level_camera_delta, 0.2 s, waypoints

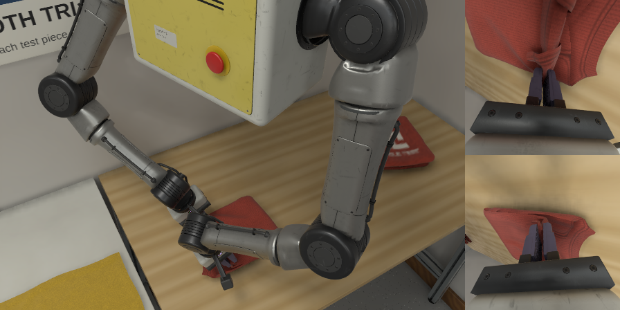R -9 950 605, 38 90 22, -78 44 -45, 8. L -84 950 735, 38 90 22, -78 44 -45, 7. Base. Camera 998, 0 70 72, 100 0 0

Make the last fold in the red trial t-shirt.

R498504500500500501520 L499505499499500501521 B500500500
